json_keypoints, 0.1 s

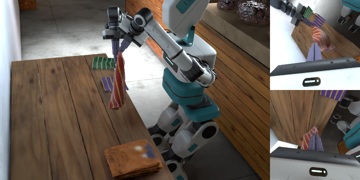R 449 -46 1077, 3 44 -90, -99 -10 -8, 2. L 475 143 1237, 15 -59 -79, -69 51 -51, 2. Base. Camera 864 1447 1864, -29 -80 -53, -95 30 6
{"right": {"points": [444.9, -98.8, 1184.8, 459.6, -45.2, 1077.9, 438.0, -47.4, 1076.0]}, "left": {"points": [456.6, 213.6, 1332.3, 467.2, 148.5, 1231.4, 482.4, 137.2, 1242.7]}, "base": [0.0, 0.0, 0.000]}

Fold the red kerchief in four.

{"right": {"points": [440.1, -102.1, 1199.6, 456.8, -56.9, 1089.2, 436.7, -58.7, 1087.3]}, "left": {"points": [450.0, 215.8, 1324.7, 460.7, 151.1, 1223.5, 478.2, 140.7, 1234.7]}}
